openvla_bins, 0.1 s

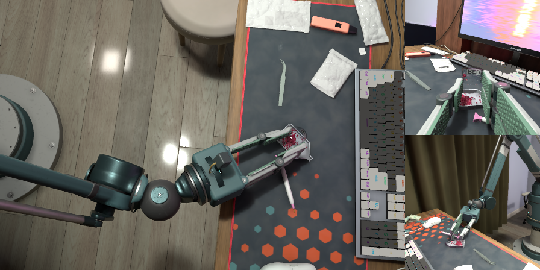R 187 20 878, 90 -37 22, 43 84 -33, 36. Camera 914, 0 -19 -98

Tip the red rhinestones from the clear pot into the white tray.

127 127 127 142 125 131 54
